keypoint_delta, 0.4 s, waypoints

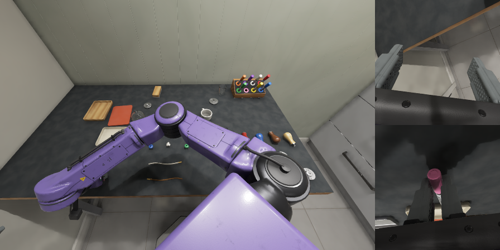R -343 552 200, -11 87 48, -98 0 -22, 16. L -522 417 37, -15 83 53, 77 43 -47, 94. Base. Head -40 50. Camera 1412, 0 77 64, 100 0 0

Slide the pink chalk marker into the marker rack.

R541411574492495506522491521 L500500500 B500500500 E500500
